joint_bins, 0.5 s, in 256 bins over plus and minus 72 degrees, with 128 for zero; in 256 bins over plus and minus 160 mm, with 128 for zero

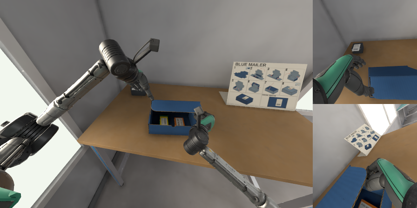R joints 29 27 -51 117 -35 -86 148, 551 -110 120, 90 29 -33, 30 -95 0, 0, tips 18 40 124, 20 52 125, 3 52 124, -12 49 120, -27 50 109. L joints 66 43 -42 123 45 -100 89, 507 123 249, 20 -38 -90, -89 -46 -1, 76, tips 15 -1 124, 21 -93 126, 4 -92 125, -13 -93 122, -27 -94 107. Torso joints 271. Base. Camera 130 17 478, 78 15 -61, 18 -98 -2

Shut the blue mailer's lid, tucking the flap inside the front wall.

128 128 128 128 128 128 128 0 129 128 128 128 128 128 128 128 128 128 128 128 127 128 129 152 103 108 96 142 121 106 202 128 128 128 128 128 128 128 128 128 128 128 128 128 128 128 128 128 128 128
